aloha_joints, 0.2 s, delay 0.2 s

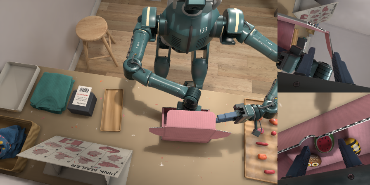R joints 97 10 -93 81 -94 87 -101, 515 4 44, 19 -3 -98, 15 99 0, 57. L joints 85 54 -80 87 -13 43 13, 563 123 226, 25 -97 -4, 4 -3 100, 36. Torso joints 243. Base. Camera 892 -121 1114, -43 -11 -90, -10 99 -7
[1.480, 0.941, -1.391, 1.517, -0.224, 0.758, 0.228, 0.32, 1.685, 0.183, -1.631, 1.417, -1.646, 1.517, -1.759, 0.52, 0.243, 0.000, 0.000, 0.000]

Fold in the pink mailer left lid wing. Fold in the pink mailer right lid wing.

[1.571, 0.849, -1.379, 1.296, -0.420, 1.078, -0.040, 0.32, 1.792, 0.210, -1.548, 1.402, -1.539, 1.632, -1.746, 0.27, 0.245, 0.000, 0.000, 0.000]
